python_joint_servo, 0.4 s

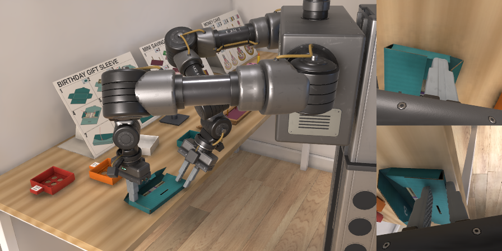R joints 86 -14 -121 114 -71 -45 150, 396 50 27, 46 21 -86, -84 40 -36, 21. L joints 92 17 -119 93 -61 0 49, 523 154 29, 1 0 -100, 90 -44 1, 0. Torso joints 693. Base. Camera 147 1102 736, 19 -88 -43, -98 -19 -4
right.servo_j([1.509, -0.237, -2.116, 1.995, -1.231, -0.789, 2.620])
right.gripper.move(0.021)
left.servo_j([1.601, 0.294, -2.075, 1.617, -1.071, 0.002, 0.859])
left.gripper.move(0.000)
torso.move(0.693)
base.move(0.000, 0.000, 0.000)

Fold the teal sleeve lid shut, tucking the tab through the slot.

right.servo_j([1.494, -0.219, -2.119, 1.973, -1.197, -0.782, 2.567])
right.gripper.move(0.020)
left.servo_j([1.596, 0.302, -2.082, 1.593, -1.065, 0.011, 0.830])
torso.move(0.692)
